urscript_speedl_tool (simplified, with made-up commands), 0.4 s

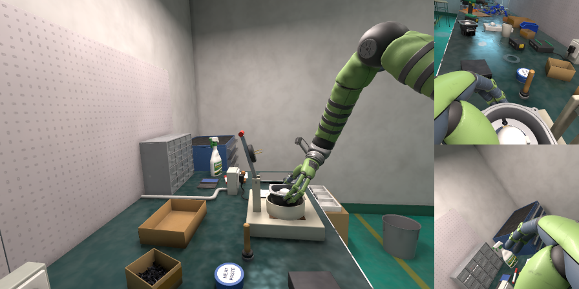R 581 -109 760, -94 34 2, -2 -10 99, 118, tips 15 -28 141, 23 110 144, 6 110 144. L 235 303 713, -63 77 13, 19 -1 98, 104, tips 15 22 143, 23 -98 144, 6 -96 144. Camera 434, -1 16 99, 100 6 0

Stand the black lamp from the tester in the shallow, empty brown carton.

right: speedl(in_tool([0.000, 0.000, 0.001, 0.00, 0.00, 0.00]), a=5)
right: rq_move(0)
right: set_thumb([0.000, 0.000, 0.000])
right: set_index([0.000, 0.000, 0.000])
right: set_middle([0.000, 0.000, 0.000])
left: speedl(in_tool([0.088, -0.006, -0.100, -0.01, 0.00, 0.01]), a=5)
left: rq_move(63)
left: set_thumb([0.000, 0.000, 0.000])
left: set_index([0.000, 0.000, 0.000])
left: set_middle([0.000, 0.000, 0.000])
